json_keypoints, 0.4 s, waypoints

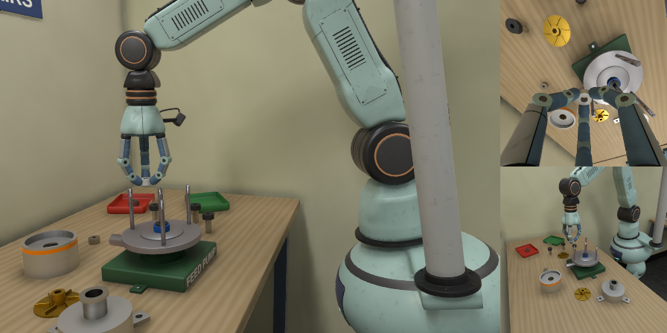R 438 101 170, 0 0 -100, -50 87 -1, 17, tips 0 -15 146, 15 9 146, -14 9 146. Base. Camera 26 799 356, 25 -95 -20, -97 -26 0
{"arm": {"points": [437.2, 101.3, 289.9, 446.8, 84.8, 170.0, 428.4, 116.7, 169.8], "thumb": [0.0, -15.1, 146.1], "index": [14.9, 8.9, 145.9], "middle": [-14.2, 8.9, 146.3]}, "base": [0.0, 0.0, 0.000]}

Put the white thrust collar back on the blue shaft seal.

{"arm": {"points": [382.9, 147.6, 310.6, 387.9, 137.9, 190.6, 376.9, 156.9, 190.6], "thumb": [0.0, -1.0, 139.1], "index": [-3.7, -0.8, 135.8], "middle": [4.9, -2.1, 134.1]}, "base": [-0.2, 0.1, 0.000]}
